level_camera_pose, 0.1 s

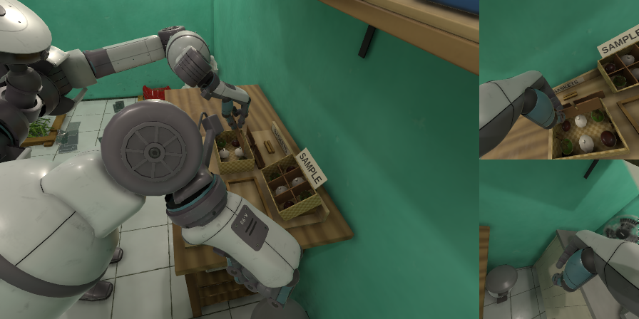R 41 375 155, 0 100 0, 89 0 -46, 4, tips 21 40 153, 24 76 154, 9 54 93. L 19 504 744, 10 99 4, -91 11 -41, 0, tips 22 -46 153, 25 -66 155, 8 -54 89. Base. Camera 649, 4 67 74, 100 -6 0
R510594289500600500589500454004t500500500i500500500m500500500 L505626436510599504409511459000t500500500i500500500m500500500 B500500500

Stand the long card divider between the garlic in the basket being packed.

L501626434509600504409510459000t500498499i500503499
